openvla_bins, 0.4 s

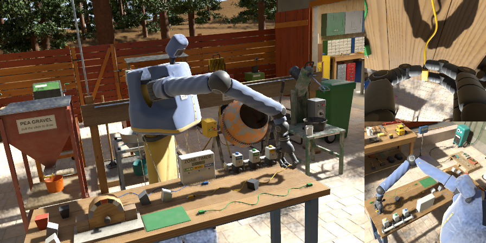R 641 279 1895, 23 94 24, -44 -12 89, 7, tips 0 -17 158, 15 9 159, -15 15 159. Base. Camera 852, -9 -96 -25

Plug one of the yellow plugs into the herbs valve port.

120 99 129 91 71 74 0 128 128 128 128 128 128 128 128 128 128 128 128
